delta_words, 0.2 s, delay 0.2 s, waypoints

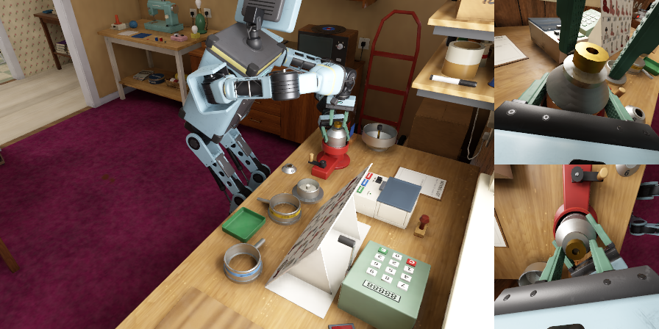R 363 734 1320, -1 100 0, -94 -1 33, 45. L 365 805 1310, 8 33 -94, -100 -1 -9, 85. Base. Camera 1687, -2 58 81, 100 3 0

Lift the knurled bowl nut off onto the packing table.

R right 0 tipaway 0 close 26 L down 4 tipaway 1 ccw 1 tipleft 1 close 15 B500500500
